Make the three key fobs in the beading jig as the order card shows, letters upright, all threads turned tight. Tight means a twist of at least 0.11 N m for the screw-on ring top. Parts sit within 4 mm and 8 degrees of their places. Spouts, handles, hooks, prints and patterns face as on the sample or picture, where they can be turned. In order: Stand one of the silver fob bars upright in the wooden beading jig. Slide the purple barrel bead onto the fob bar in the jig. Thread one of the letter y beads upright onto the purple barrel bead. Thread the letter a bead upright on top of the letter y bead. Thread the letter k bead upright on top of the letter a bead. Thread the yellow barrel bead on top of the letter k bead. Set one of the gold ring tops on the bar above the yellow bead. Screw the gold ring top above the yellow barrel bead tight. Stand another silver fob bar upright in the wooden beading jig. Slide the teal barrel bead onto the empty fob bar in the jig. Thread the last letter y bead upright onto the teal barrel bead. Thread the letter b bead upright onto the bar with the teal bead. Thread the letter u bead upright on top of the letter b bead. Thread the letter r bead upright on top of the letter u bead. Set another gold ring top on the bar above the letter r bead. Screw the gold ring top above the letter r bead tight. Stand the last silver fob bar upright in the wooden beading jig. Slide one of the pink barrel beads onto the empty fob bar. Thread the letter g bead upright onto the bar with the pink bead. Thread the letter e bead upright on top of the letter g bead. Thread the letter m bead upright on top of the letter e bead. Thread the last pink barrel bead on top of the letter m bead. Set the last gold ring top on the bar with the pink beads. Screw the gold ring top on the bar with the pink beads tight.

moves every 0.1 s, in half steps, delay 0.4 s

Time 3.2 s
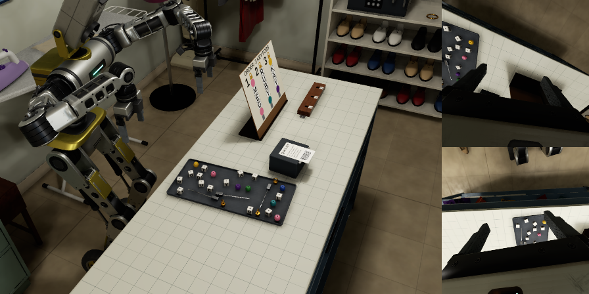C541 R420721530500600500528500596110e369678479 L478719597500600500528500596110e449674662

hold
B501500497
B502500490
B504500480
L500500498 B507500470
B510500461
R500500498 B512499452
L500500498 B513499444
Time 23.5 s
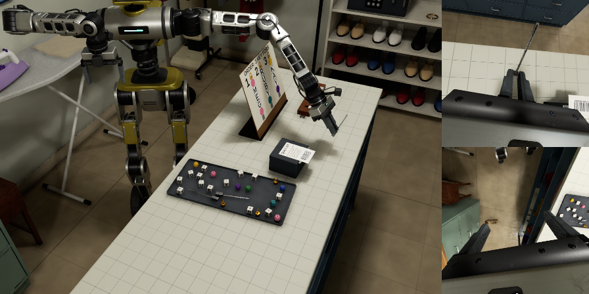C541 R391701575500600500600500498110e322649593 L602759570551579467446500416011e539683642

L532516557496462489500
L528516558498462489500
L525514564500464490500
L522514567500464490500
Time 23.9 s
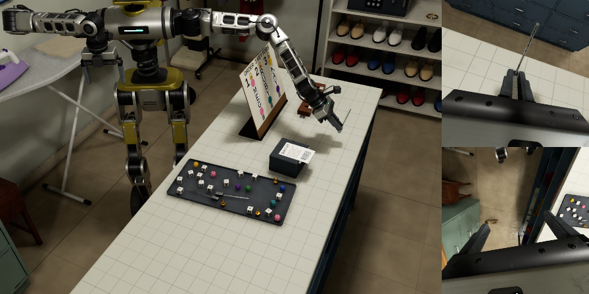C541 R391701575500600500600500498110e322649593 L610764581566573480470500405011e539684642

L518512568500462490500
L515510570500462490500
L512508576501462492500
L509508579503464493500
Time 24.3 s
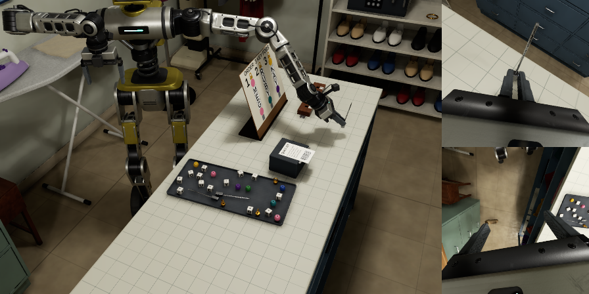C541 R391701575500600500600500498110e322649593 L616767595574567498497500400011e539685639

L507506581503464494500
L502504584501462494500
L498502587501462496500
L496500585503464496500
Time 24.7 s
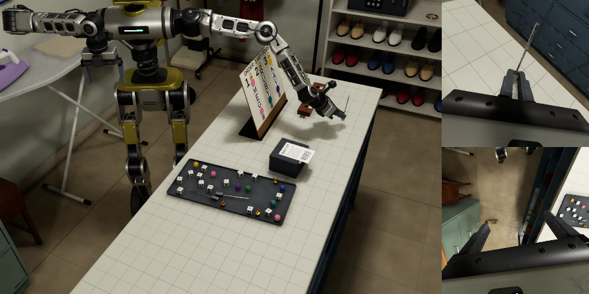C541 R391701575500600500600500498110e322649593 L619769610576561520525500403011e538688638

L496498552502478498500
L497500516
hold
L500500500500500500500
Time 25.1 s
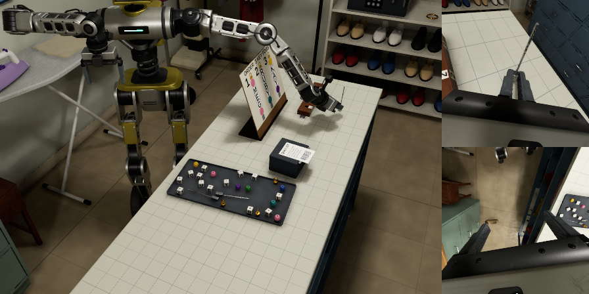C541 R391701575500600500600500498110e322649593 L620770629570558541551500414011e538689638

L501498506500496500500
L496498542500484500500
L489498577502470498500
L483494599502464498500
L479492602500462500500
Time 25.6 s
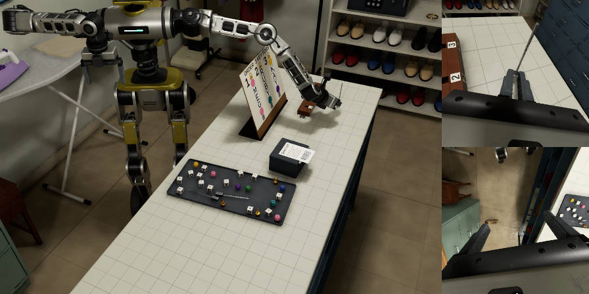C541 R391701575500600500600500498110e322649593 L619770633568558546556500417011e538690638

L474490603500462500500
L475488597500464500500
L480490576500474502500
L487494548498482502500
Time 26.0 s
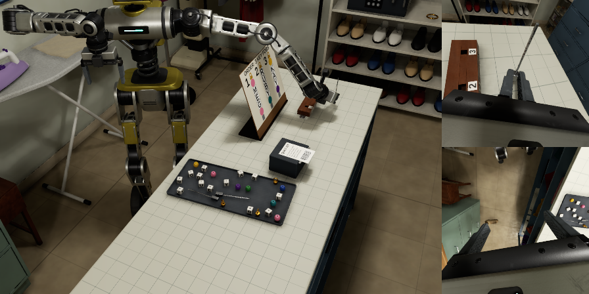C541 R391701575500600500600500498110e322649593 L617769647558557558571500429011e539689641

L494498523
hold
L498500500502500500500
hold
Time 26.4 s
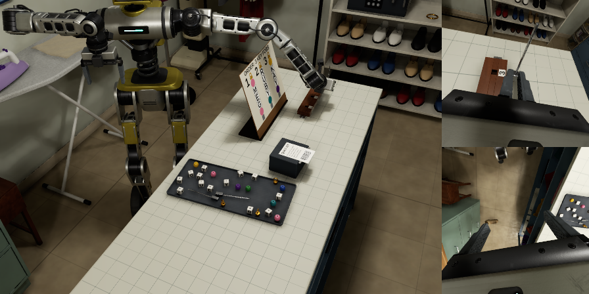C541 R391701575500600500600500498110e322649593 L612767667542557571586500449011e540686646

hold
L493502503
L484504507
L477504514
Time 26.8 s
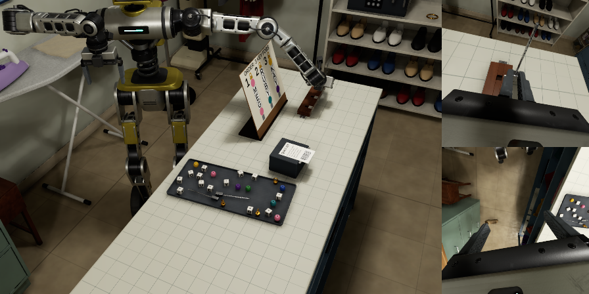C541 R391701575500600500600500498110e322649593 L611767670539557572588500452011e540686647

L473506515500500498500
L475506514
L482504511502500500500
L491504506
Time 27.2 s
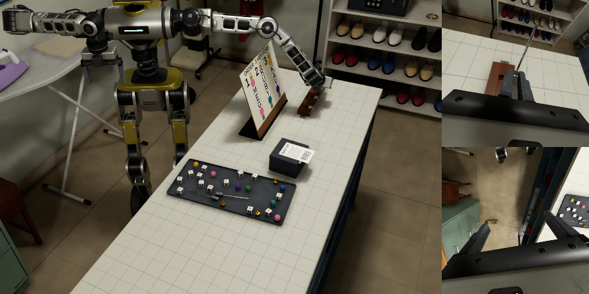C541 R391701575500600500600500498110e322649593 L609767671539557572588500452011e540685648

L496508501
L500510500
L500510500
L500514500
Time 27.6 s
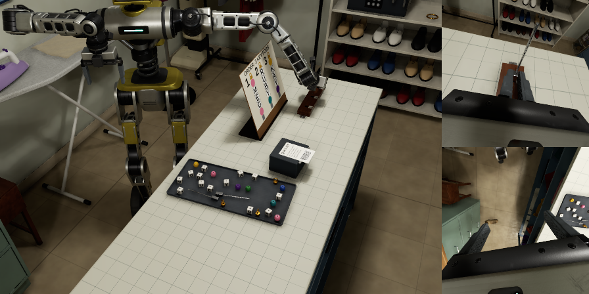C541 R391701575500600500600500498110e322649593 L604768674540556572588500452011e540682651

L500518500
L500520500
L500510500
hold
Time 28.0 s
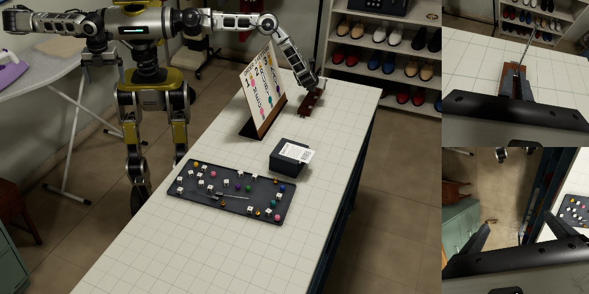C541 R391701575500600500600500498110e322649593 L604770674540556573588500452011e540683650

hold
hold
L500502500500500500519
hold
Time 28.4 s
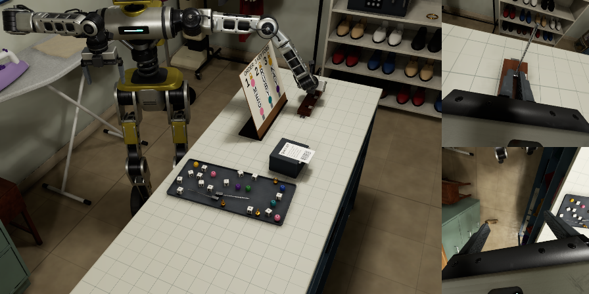C541 R391701575500600500600500498110e322649593 L604773674540556573588500452011e540685648

hold
hold
L497498493
L491488482
L481478460498498502500
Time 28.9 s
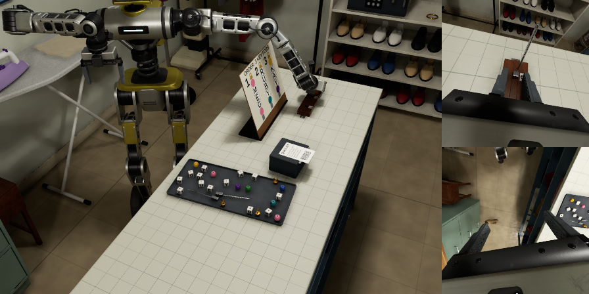C541 R391701575500600500600500498110e322649593 L604773674540556573588500452030e540685648

L472474434493496503500
L468484412489494504500
L470498401486490508500
L469508392484490509500
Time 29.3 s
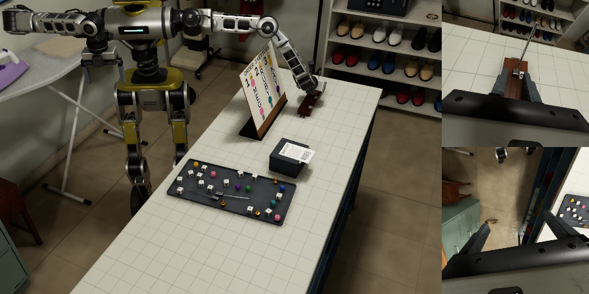C541 R391701575500600500600500498110e322649593 L603772672540556573588500452030e540684649

L470506390482492509500
L468500392482494509500
L465494394482496507500
L465490396484500507500
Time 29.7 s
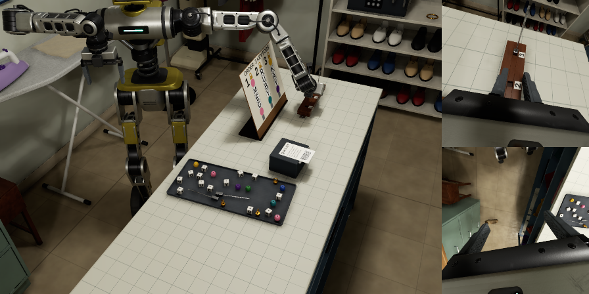C541 R391701575500600500600500498110e322649593 L597769655534563570590500456030e540682649

L464486398484502507500
L462484397487504506500
L459482396487506506500
L458478398489508506500e491500460
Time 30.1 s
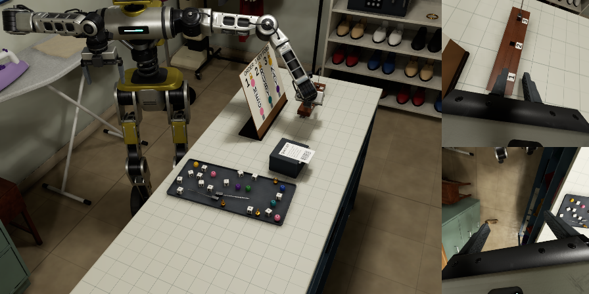C541 R391701575500600500600500498110e322649593 L590769631527574562592500461030e539685643

L457476402489510504500e490494455
L455474402489512504500e488496455
L451474403491514506500e486502457
L451474405493516505500
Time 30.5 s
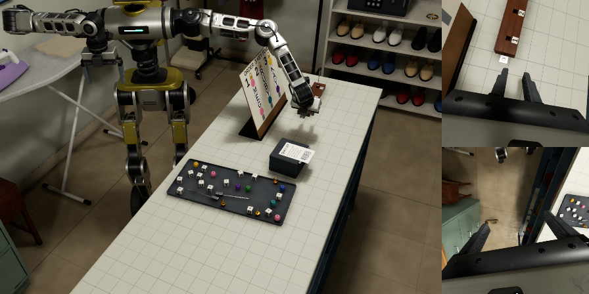C541 R391701575500600500600500498110e322649593 L581765608524581553591500458030e538687636

L449474405493516505500
L446474406493518505500
L444474408493522503500
L442478410495524503500
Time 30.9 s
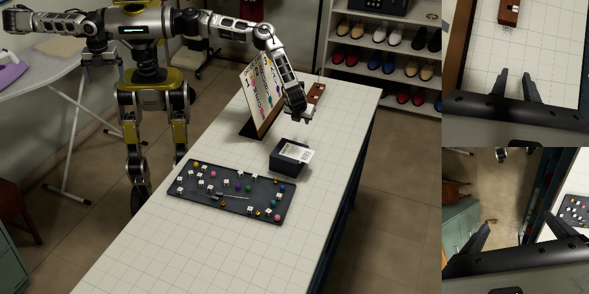C541 R391701575500600500600500498110e322649593 L572759587525586545587500450030e535686626

L439480411497526504500
L435484412497528504500
L433488414497530504500
L430496418498532502500
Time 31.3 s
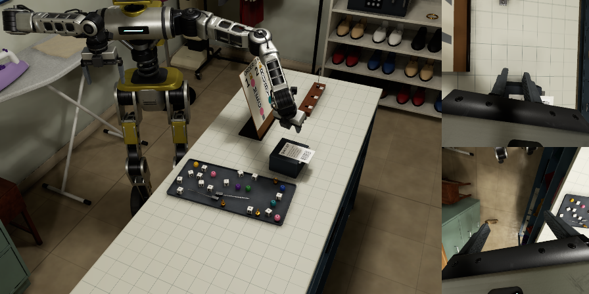C541 R391701575500600500600500498110e322649593 L560754566529589536579500438030e530687615

L426504419498534500500
L423512422500536500500
L422524428500536500500
L422536436500536498500
